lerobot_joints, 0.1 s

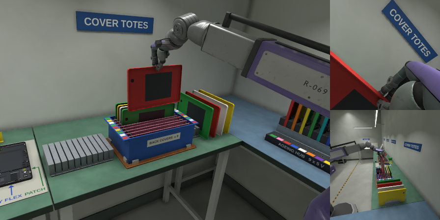R joints -11 102 122 -18 -52 14, 790 103 348, 26 -12 -96, 96 1 26, 0, tips 14 41 121, 24 54 121, 6 54 122, -8 29 64, -17 31 56. Torso joints 691. Base. Camera 51 597 539, 74 -55 -38, -57 -82 9
{"j1.pos": -10.9, "j2.pos": 101.7, "j3.pos": 122.4, "j4.pos": -18.0, "j5.pos": -51.8, "j6.pos": 13.6, "grip.pos": 0, "thumb_x.pos": 14.4, "thumb_y.pos": 41.1, "thumb_z.pos": 120.6, "index_x.pos": 23.8, "index_y.pos": 53.8, "index_z.pos": 120.9, "middle_x.pos": 5.5, "middle_y.pos": 54.3, "middle_z.pos": 122.0, "ring_x.pos": -7.5, "ring_y.pos": 28.9, "ring_z.pos": 63.6, "little_x.pos": -17.0, "little_y.pos": 31.0, "little_z.pos": 56.4, "t1.pos": 691.0, "forward.pos": 0.0, "left.pos": 0.0, "turn_left.pos": 0.0}

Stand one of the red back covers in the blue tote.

{"j1.pos": -11.0, "j2.pos": 100.9, "j3.pos": 117.8, "j4.pos": -19.6, "j5.pos": -50.0, "j6.pos": 16.0, "grip.pos": 0, "thumb_x.pos": 14.8, "thumb_y.pos": 53.1, "thumb_z.pos": 115.6, "index_x.pos": 21.6, "index_y.pos": 49.0, "index_z.pos": 119.5, "middle_x.pos": 5.3, "middle_y.pos": 47.4, "middle_z.pos": 118.7, "ring_x.pos": -7.8, "ring_y.pos": 29.2, "ring_z.pos": 62.2, "little_x.pos": -16.4, "little_y.pos": 31.1, "little_z.pos": 57.2, "t1.pos": 691.0, "forward.pos": 0.0, "left.pos": -0.2, "turn_left.pos": 0.0}
